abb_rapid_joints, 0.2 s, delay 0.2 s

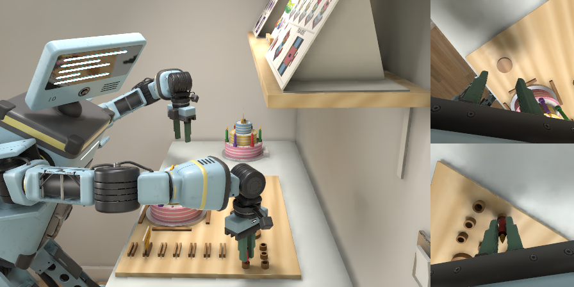R joints 128 30 -109 62 -76 82 74, 648 -268 54, 0 0 -100, -71 -71 0, 14. L joints 136 59 -83 118 108 -105 -74, 421 278 197, 1 0 -100, 71 -71 0, 50. Torso joints 384. Base. Camera 628 -1207 676, -5 95 -32, 100 5 -2
T_ROB_R: MoveAbsJ [128.5,29.8,-108.8,61.7,-75.7,82.0,74.4], vmax, fine, tool0;
T_ROB_R: g_MoveTo 14.3;
T_ROB_L: MoveAbsJ [136.2,59.3,-83.2,117.7,108.2,-104.7,-73.5], vmax, fine, tool0;
T_ROB_L: g_MoveTo 50.0;
Set_torso [384.3];
Set_base [0.0,0.0,0.0];

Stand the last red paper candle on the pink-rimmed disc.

T_ROB_R: MoveAbsJ [129.4,29.8,-108.5,61.6,-75.4,83.1,74.4], vmax, fine, tool0;
T_ROB_R: g_MoveTo 9.3;
Set_base [0.1,-0.1,0.0];
